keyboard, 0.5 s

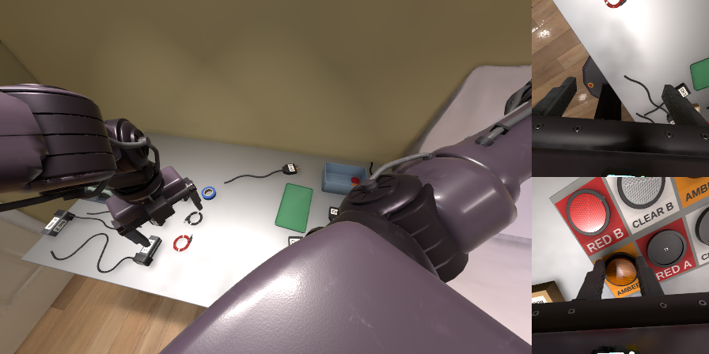R 381 687 205, 4 100 6, 83 0 -56, 38. L -198 372 179, 0 100 0, 72 0 69, 110. Base. Camera 1493, 0 78 63, 100 0 0

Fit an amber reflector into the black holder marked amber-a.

R> d1 f2 w1 k2 j2 x12
